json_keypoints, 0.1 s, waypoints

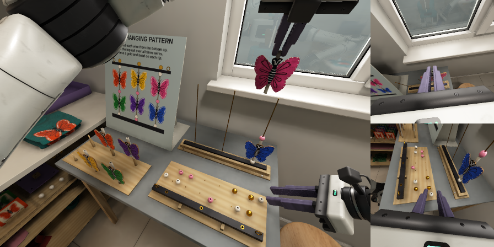R 455 -177 790, 30 64 -71, 91 -41 1, 31. L 598 -93 1172, 68 -11 -73, -16 -99 0, 8. Base. Camera 154 23 1249, 77 21 -60, 26 -96 0
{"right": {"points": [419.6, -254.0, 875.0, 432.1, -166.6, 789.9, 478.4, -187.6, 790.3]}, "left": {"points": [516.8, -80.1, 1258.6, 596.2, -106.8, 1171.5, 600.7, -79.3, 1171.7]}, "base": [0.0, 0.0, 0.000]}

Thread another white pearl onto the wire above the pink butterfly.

{"right": {"points": [419.2, -254.0, 875.6, 431.6, -166.4, 790.7, 478.0, -187.5, 791.0]}, "left": {"points": [522.9, -115.6, 1250.0, 604.6, -139.7, 1164.9, 607.9, -120.0, 1164.9]}}
